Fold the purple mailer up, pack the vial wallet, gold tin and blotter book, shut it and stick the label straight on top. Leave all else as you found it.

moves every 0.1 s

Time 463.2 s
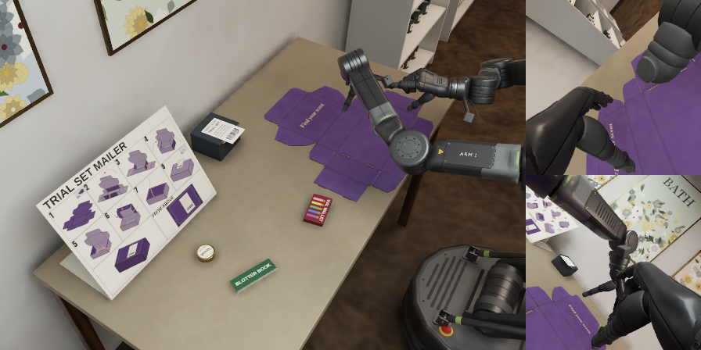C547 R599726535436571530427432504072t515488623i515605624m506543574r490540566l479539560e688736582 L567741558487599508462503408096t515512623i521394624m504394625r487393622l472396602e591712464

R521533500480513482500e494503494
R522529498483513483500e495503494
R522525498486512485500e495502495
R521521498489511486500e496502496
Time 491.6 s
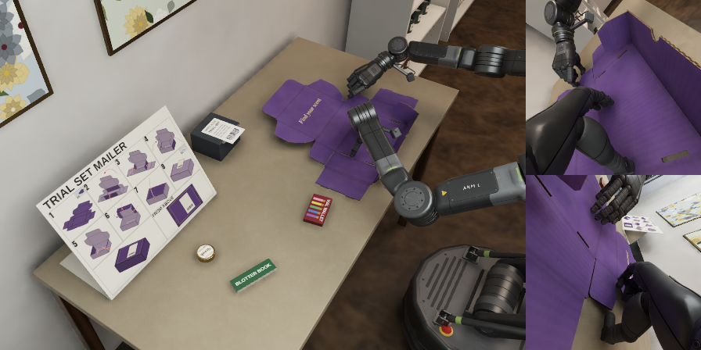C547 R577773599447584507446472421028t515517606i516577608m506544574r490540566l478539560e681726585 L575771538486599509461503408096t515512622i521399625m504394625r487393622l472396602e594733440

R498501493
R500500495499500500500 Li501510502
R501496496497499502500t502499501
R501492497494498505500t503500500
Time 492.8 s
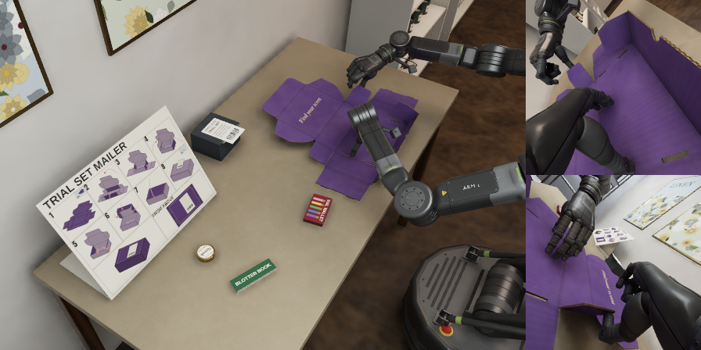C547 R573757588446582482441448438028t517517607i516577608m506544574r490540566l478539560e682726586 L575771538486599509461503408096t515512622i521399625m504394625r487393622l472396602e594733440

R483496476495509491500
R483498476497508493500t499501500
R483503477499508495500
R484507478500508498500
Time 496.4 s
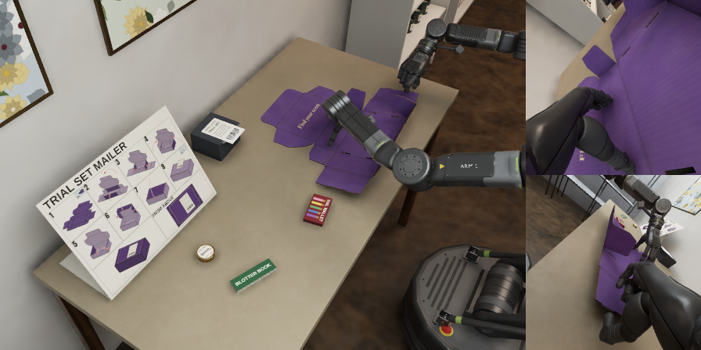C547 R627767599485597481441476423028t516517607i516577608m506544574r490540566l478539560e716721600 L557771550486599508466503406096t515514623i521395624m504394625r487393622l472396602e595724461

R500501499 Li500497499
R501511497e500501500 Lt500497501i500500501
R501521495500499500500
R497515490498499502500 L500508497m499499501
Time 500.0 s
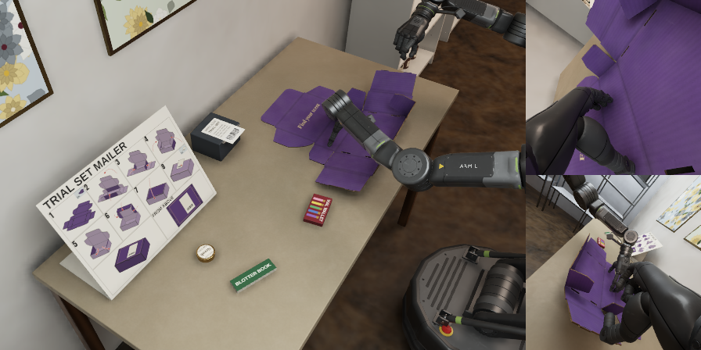C547 R615730592481595476442469424028t516517607i516577608m506544574r490540566l478539560e706709603 L557771550486599507466502406096t515513622i521394624m504393625r487393622l472396602e594724461

Li500501501
Lm500504501
R500499498
Lm500504502
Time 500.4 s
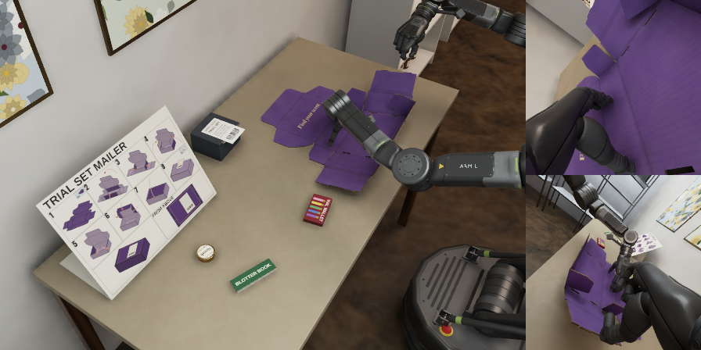C547 R615730592481595476442469424028t516517607i516577608m506544574r490540566l478539560e706709603 L557771550486599507466502406096t515513622i521395625m504393625r487393622l472396602e594724461

hold
Li500499500
hold
hold
Rt501498503i500503505m500500504r500500501
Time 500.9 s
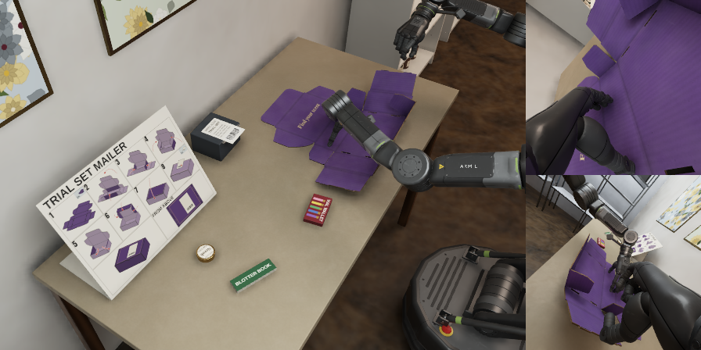C547 R615730592481595476442469424028t516517607i516577608m506544574r490540566l478539560e706709603 L557771550486599508466503406096t515513622i521394624m504393625r487393622l472396602e594724461

Rt504491512i500512514m499503520r500499514l501498505 Lm499504501
Rt500482517i502522516m498523542r498511539l501500525
Rt498477512i503524509m498554544r497543553l497524545
Rt499481504i505514502m499552528r496560540l492558538
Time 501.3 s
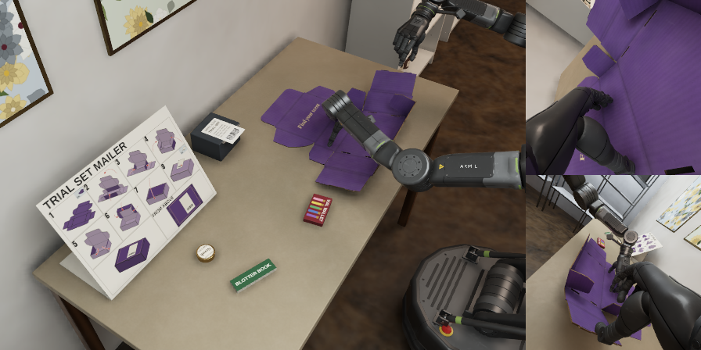C547 R615730592481595476442469424069t517499623i517600625m504566617r488551607l479540587e706709603 L557771550486599508466502406096t515513622i521394624m504393625r487393622l472396602e594724461

Rt500489500m500535508r499550516l492562516
Rt500495500i502501500m500516500r501529500l496538499
Rt498498500i501501500m500509500r501513498l500513495
Rl501505497
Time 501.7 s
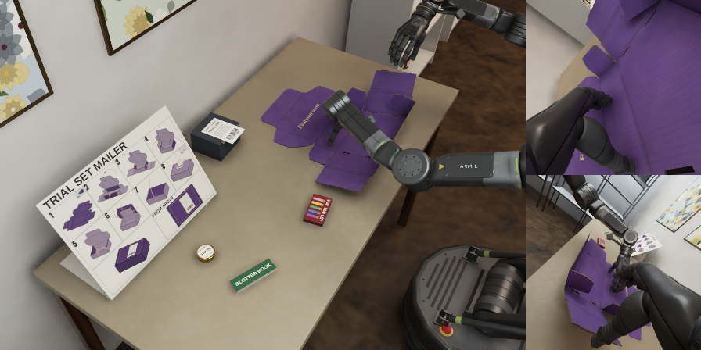C547 R615730592481595476442469424096t516488623i521606624m504604625r488605622l472600605e706709603 L557771550486599508466502406096t515513622i521394624m504393625r487393622l472396602e594724461

hold
hold
Rl499504498
hold
hold
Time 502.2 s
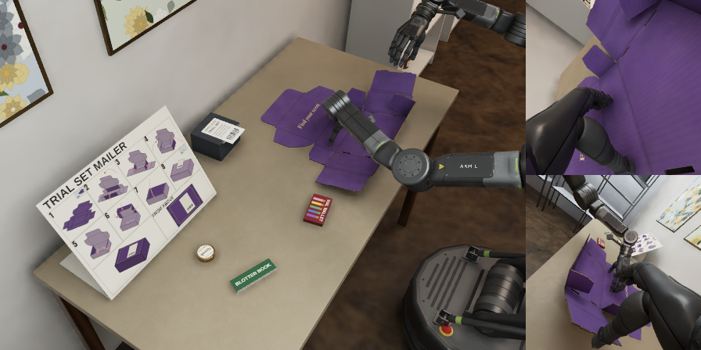C547 R615730592481595476442469424096t515488623i521606624m504606625r487607622l472603603e706709603 L557771550486599508466502406096t515513622i521394624m504393625r487393622l472396602e594724461

Li500499500
hold
Lm500505500
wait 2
Lm500504501
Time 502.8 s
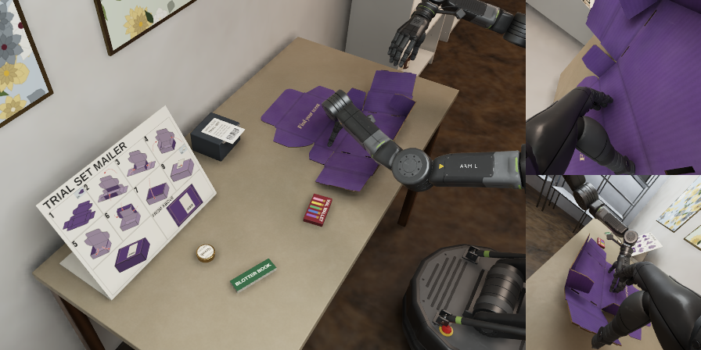C547 R615730592481595476442469424096t515488623i521606624m504606625r487607622l472604602e706709603 L557771550486599507466502406096t515513622i521394624m504394625r487393622l472396602e594724461

R494500490502500499500t500505501i500491501m500494500r500495500l500496502 L500503497
R484501474506501498500t500511501m500489500r500489500l500492504e492496499 L501495496
R476501459509501498500t500508501i500493501m500490500r500489499e486494498 L502482493501499499500
R473500450511502498500t500506500i500496500m500495500r500497499 L503467489502497499500t501499501m500499500
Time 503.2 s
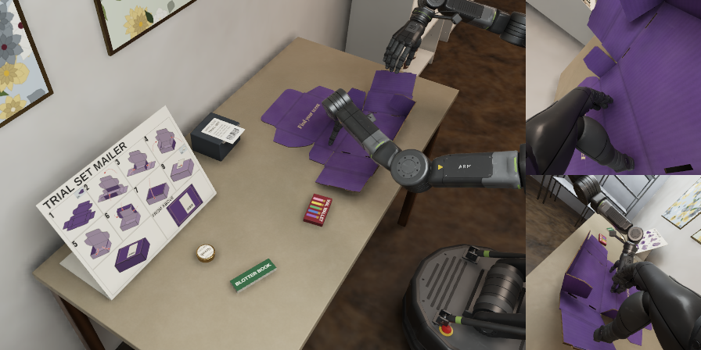C547 R609731583484597483441477423085t515497624i521597625m504596625r488597622l472597606e702707602 L557768549486599507467502406096t516508623i521395624m504398626r487393622l472396602e593724458

R472501448512502499500t500503500m500499500r500498500 L504460480503493498500t500503501i500499500m500497500e488494470
R472503449512502499500t500508501i500494500m500499500 L505461469504488497500t500504500m500496500
R474512453511502498500t500501500i500501500l501498501 L506466459505484495500
R477526459510502498500t500499500i500501500 L507470454506481494500
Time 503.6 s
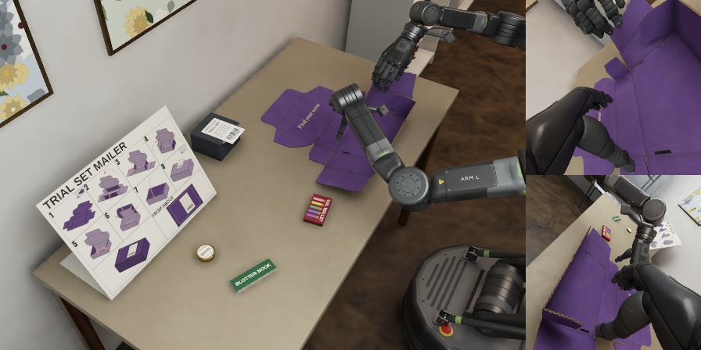C547 R597734562486599501438492422076t515502625i521592625m504595625r488595622l472596606e690705598 L559752537489599511483509402096t516512623i521394624m504394626r487393622l472396602e589723440

R483540471507501499500l500499500 L507472453506480494500
R492550485l500501500 L507472453506479493500
R499555495501501501500e502524494 L507473455505480493500
R502553500l500499500e505523495 L507476459505483494500
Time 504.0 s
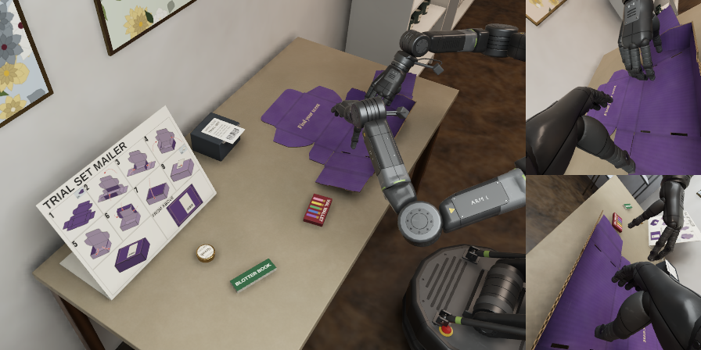C547 R592754554487599508437498422079t515500624i521594625m504595625r488595622l472596606e685713594 L562740518493598518514518403096t516512623i521394624m504394626r487393622l472396602e590724417

R502547501l500499500e504521494 L505482470503488496500
R501536500 L503492487501494498500
R501526500l500501500 L501498498
R501518501l500501500
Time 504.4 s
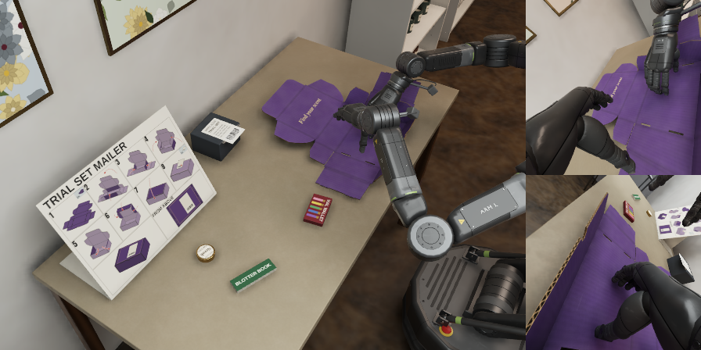C547 R592770554487599508437497423080t515499624i521594625m504595625r488595622l472595607e686720591 L564736510494598520526521406096t516512623i521394624m504394626r487393622l472396602e592723408

R502512501
hold
Rt501503501
hold
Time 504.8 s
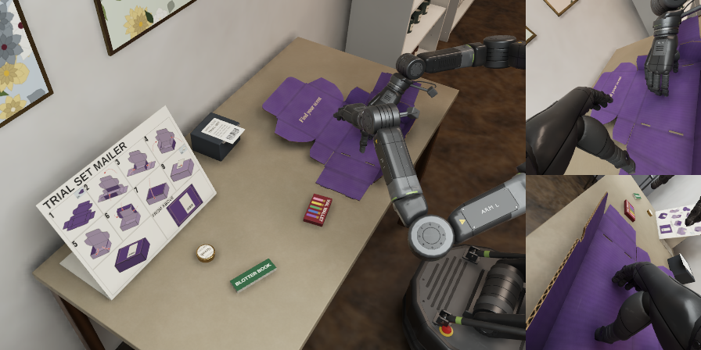C547 R592770554487599509436498423082t514497624i521594625m504595625r488595622l472596607e686720591 L564736509494598520526521406096t516512623i521394624m504394626r487393622l472396602e592723408

Rt502504501
hold
Rt502505500
L499500503
Rt503505501
hold
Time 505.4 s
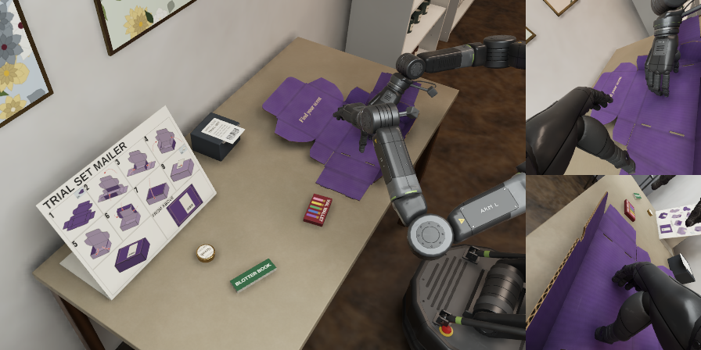C547 R592770554487599509436498423082t514498624i521595625m504595625r488595622l472596607e686720591 L564736510494598520526521406096t516512623i521394624m504394626r487393622l472396602e592723409

Rt503506501
Rt503506501
hold
Lm500504500
Rt503507501 Li498500500m500522496r500516501l500505502
Li496500500m501549480r500544493l502529507
Li495501500m502555457r502562465l506558491
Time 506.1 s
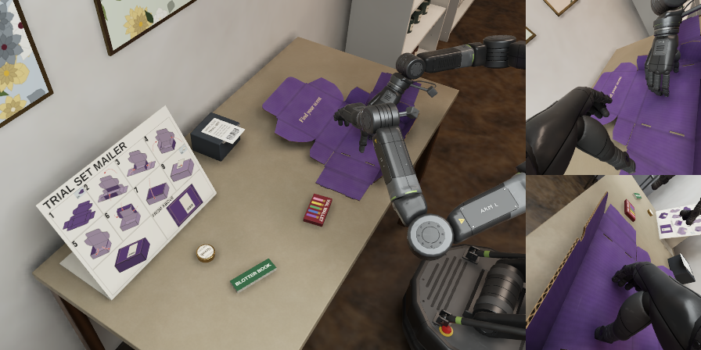C547 R592770554487599509437499423082t514498624i521595625m504595625r488595622l472596607e686720591 L564736510494598520526521406084t516512623i518394624m504432614r487426619l473415608e592723409

Lt499500500m502535457r503548448l507558463
Rt504508502i500498501 Li498500500m501513473r502519457l505532455
Lr501503481l501507470
Lm500501495l500500490
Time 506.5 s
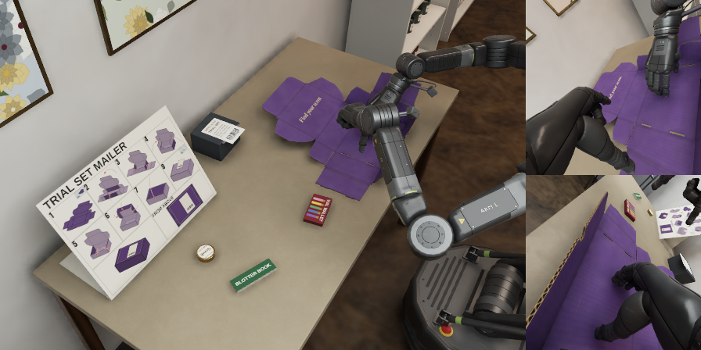C547 R592770554487599509437499423081t515498625i521595626m504595625r488595622l472596607e686720591 L564736510494598520526521406072t515512623i515394624m506456578r490460570l479461564e592723409

Rt503505501i501500500 L500500501r500500498l501500498
Rt501506501i500498500m500499500 L507502496500491500500r500500498l501500498
Rt501510501i500496500m500497500 L517505489501480501500r500500498
Rt501514501i499494501m500496500 L523506486502475502500r500500498l500500498
